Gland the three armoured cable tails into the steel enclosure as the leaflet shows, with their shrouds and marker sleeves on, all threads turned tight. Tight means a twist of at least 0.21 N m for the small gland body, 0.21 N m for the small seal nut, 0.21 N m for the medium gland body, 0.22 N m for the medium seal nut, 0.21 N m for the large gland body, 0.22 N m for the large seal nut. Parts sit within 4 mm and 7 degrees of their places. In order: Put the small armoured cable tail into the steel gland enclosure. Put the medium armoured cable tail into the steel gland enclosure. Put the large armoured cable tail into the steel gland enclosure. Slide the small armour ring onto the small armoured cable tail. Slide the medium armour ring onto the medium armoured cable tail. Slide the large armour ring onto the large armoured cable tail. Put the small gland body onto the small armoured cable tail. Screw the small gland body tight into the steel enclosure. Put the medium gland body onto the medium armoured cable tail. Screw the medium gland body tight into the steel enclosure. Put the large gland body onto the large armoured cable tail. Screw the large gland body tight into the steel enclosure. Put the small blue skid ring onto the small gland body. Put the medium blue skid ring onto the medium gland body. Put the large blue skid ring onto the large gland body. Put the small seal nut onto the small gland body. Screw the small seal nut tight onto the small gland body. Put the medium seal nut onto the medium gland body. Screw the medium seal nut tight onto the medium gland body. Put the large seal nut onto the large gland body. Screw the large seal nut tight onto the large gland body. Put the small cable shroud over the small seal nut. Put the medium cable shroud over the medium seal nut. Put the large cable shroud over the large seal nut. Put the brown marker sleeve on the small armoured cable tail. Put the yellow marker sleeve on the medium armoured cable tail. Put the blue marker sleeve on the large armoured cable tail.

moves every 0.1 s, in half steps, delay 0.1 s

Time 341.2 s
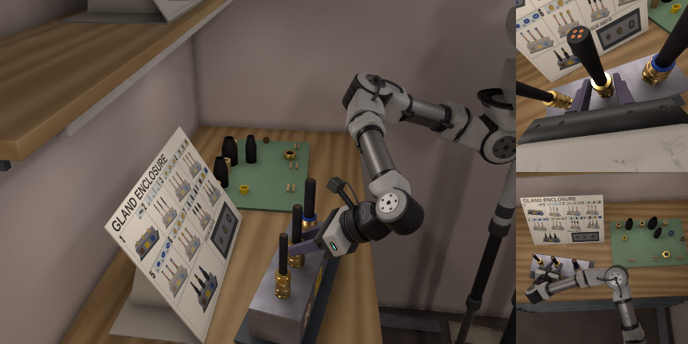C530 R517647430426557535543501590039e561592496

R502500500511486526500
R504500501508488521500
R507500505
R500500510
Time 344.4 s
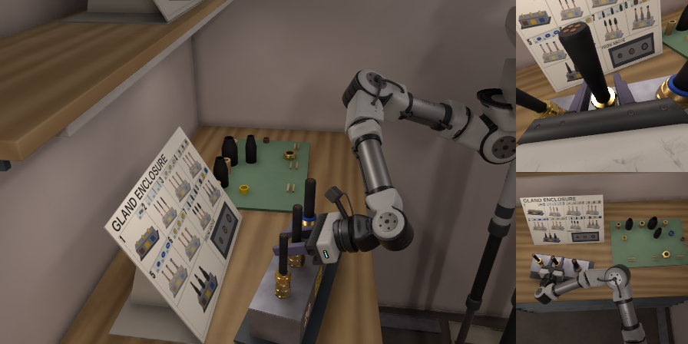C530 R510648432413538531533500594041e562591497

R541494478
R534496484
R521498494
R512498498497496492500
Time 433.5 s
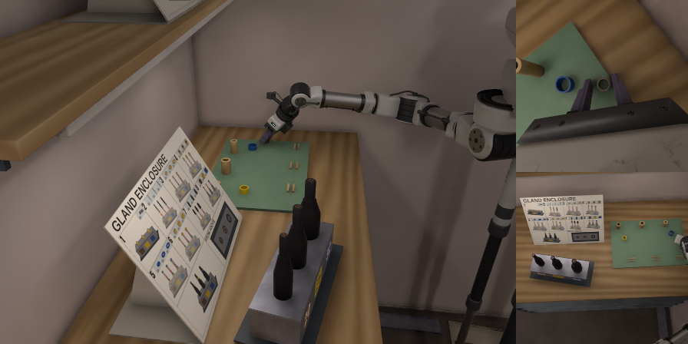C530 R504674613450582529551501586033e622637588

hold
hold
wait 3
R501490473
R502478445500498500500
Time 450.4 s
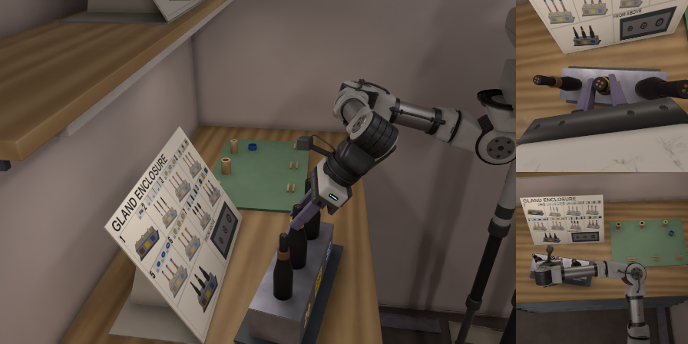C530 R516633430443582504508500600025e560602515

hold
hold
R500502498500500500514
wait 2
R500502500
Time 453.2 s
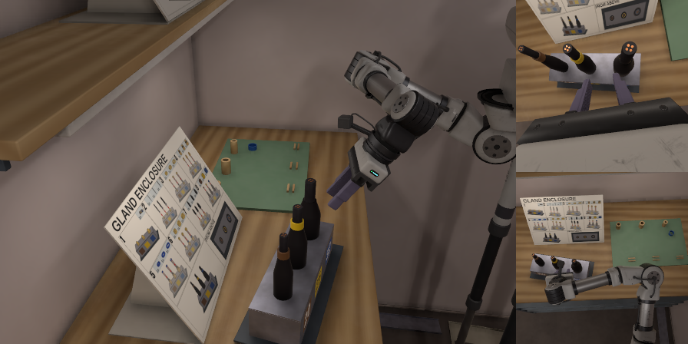C530 R537626443442581504509501600039e568587529

R493520605502508498500
R478524604502508500500
R470526601500508500500e542538584
R469528599500508500500
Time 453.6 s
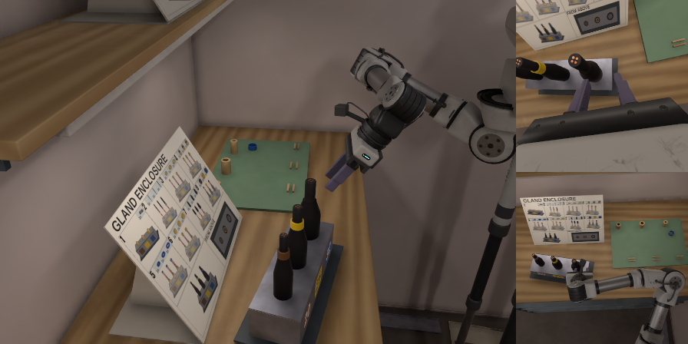C530 R537630464443582507514501599043e576591549

R467528600502508500500
R469528599502506500500
R469528599500506500500
R467528600500508500500
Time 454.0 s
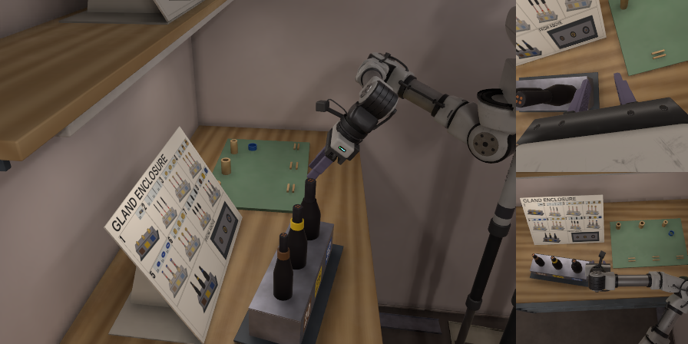C530 R530636486443582510519501598043e587599565

R467528598500508500500
R469528597500508500500
R469528599500506500500
R467528600500506500500
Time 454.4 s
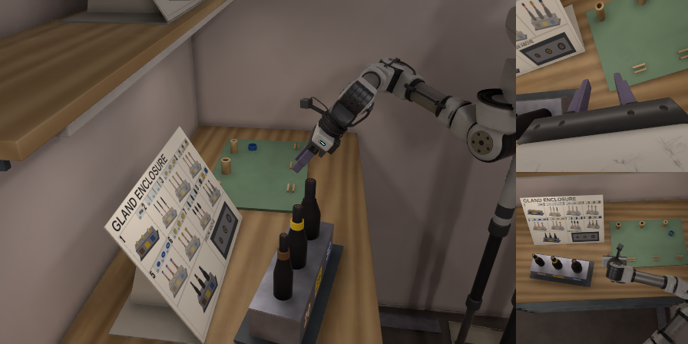C530 R523642507444582513524501597043e598606577

R469528597500508500500
R469528597500508500500
R467526600502508500500
R467526600500508500500
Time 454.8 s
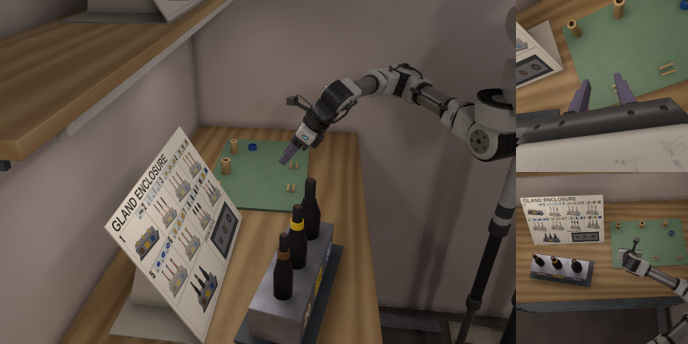C530 R516648528445582516529501596043e608612583

R469528597500506502500
R469528597500506502500
R469528597500508500500
R469528599500508500500
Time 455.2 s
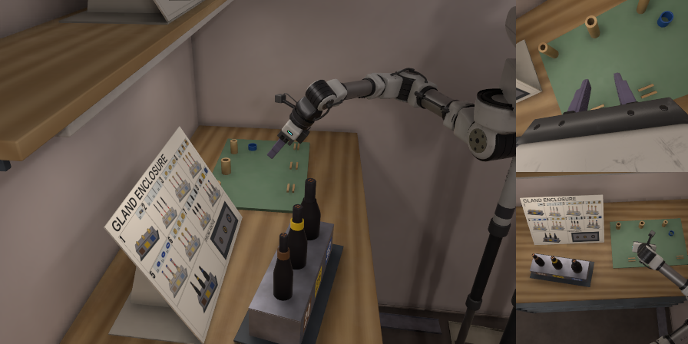C530 R509653549446582518534501594043e615617586

R469526599500506502500
R469526599502506502500
R469528597502508500500
R467528596500508500500
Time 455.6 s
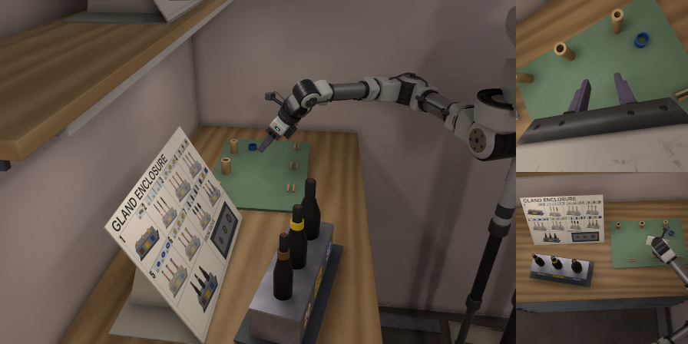C530 R502659570447582521539501592043e617621587

R467528598500508500500
R469526595500506502500
R472520578500506502500
R478516557
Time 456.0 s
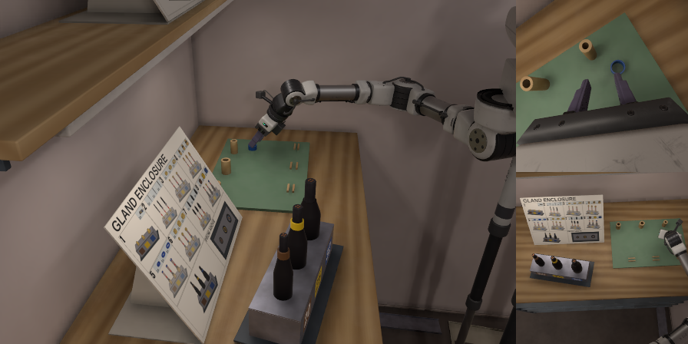C530 R494665591448582524544502590043e614625586

R487508529
hold
R498498500
hold
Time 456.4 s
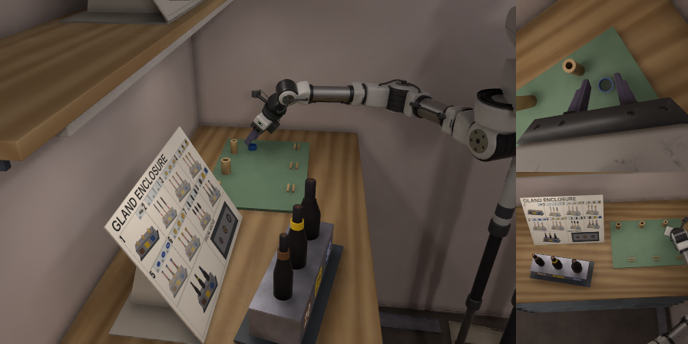C530 R491668599448582525545502589043e611626585

hold
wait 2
R502518500
R502534502502502500500
R502534502
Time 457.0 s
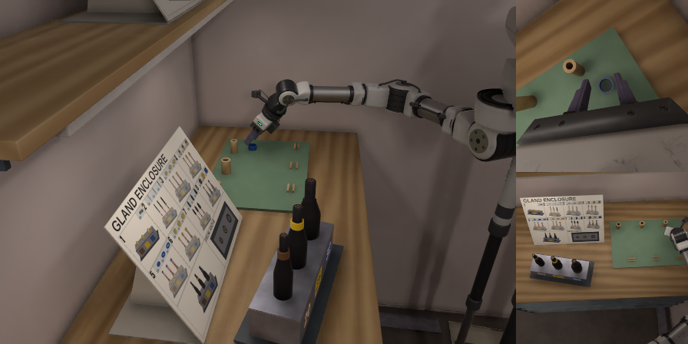C530 R491669599448582525545502589043e611627585

R500520500
R500508500
R500502500
R500500500500500500460
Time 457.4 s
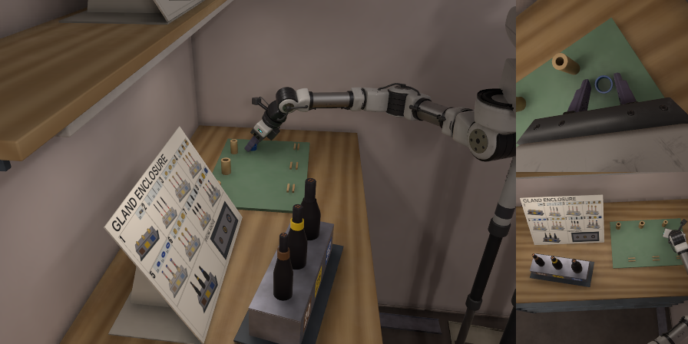C530 R491674599449582526546501589043e611629585

R500500500500500500460
R500500500500500500460
R500500500500500500465
hold
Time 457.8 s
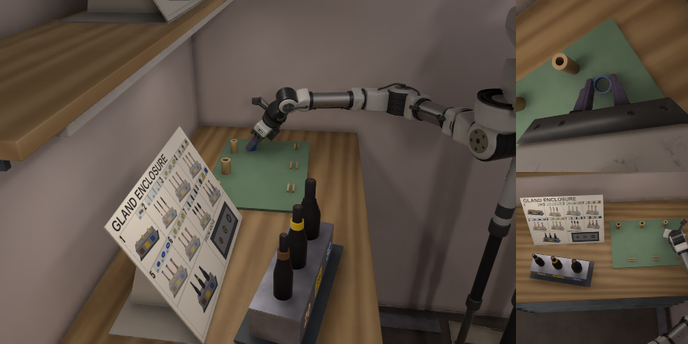C530 R491674599449582526546501589029e611629585

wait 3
R504486477500498500500
R509472452500496500500
R514460430500494500500
R517456416500492500500
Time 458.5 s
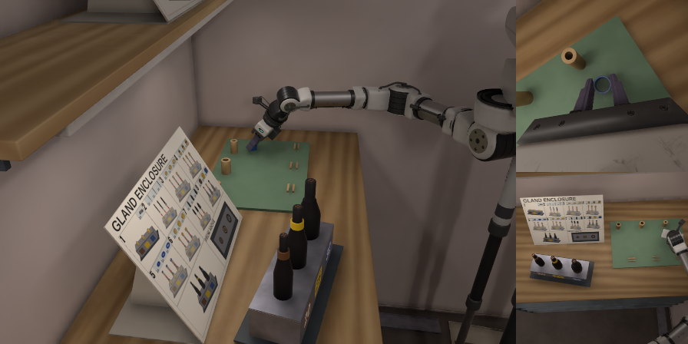C530 R492671594448582525545501589029e612628585

R519454407500492500500
R519454405498492498500
R519454407498492498500
R521454407500492498500
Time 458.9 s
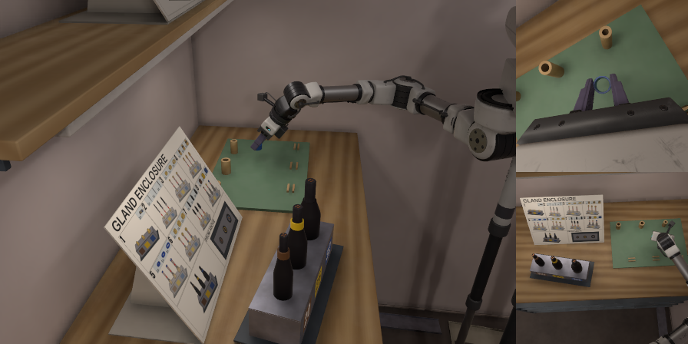C530 R497661575446581522540501592029e614622586

R521456405500492500500
R519454405500492500500
R519454405500490498500
R521454405500490498500
